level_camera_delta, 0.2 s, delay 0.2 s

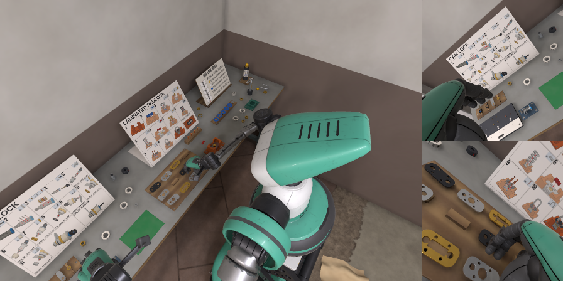R -96 1084 674, -3 100 3, -83 -4 56, 40, tips 15 19 124, 24 74 125, 6 75 125, -10 40 67, -21 39 60. L -275 746 156, 0 100 0, 82 0 -57, 96, tips 15 12 123, 21 -106 124, 4 -106 125, -13 -107 122, -28 -104 102. Base. Camera 1127, 0 77 64, 100 0 0

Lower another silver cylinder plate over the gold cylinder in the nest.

R501518501500501500501t500500500i500500500m500500500r500500500l499500500 L500500500 B500500500
